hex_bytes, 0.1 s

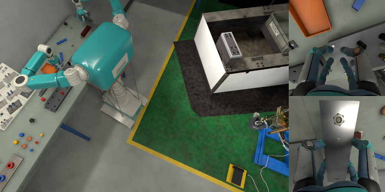R -567 1158 1281, 1 100 -1, -97 1 -23, 53, tips 0 -35 122, 34 0 122, 0 32 122, -31 0 122. L -732 1202 798, 0 100 1, -2 -1 100, 27, tips 0 21 123, 21 0 123, 0 -20 123, -20 0 123. Base. Camera 1298, -1 92 40, 100 1 0

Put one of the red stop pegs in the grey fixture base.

800800800800800800B32800800800800800800800800800800800800803803805800800800C8180080080080080080080080080080080080083E7DF8BE
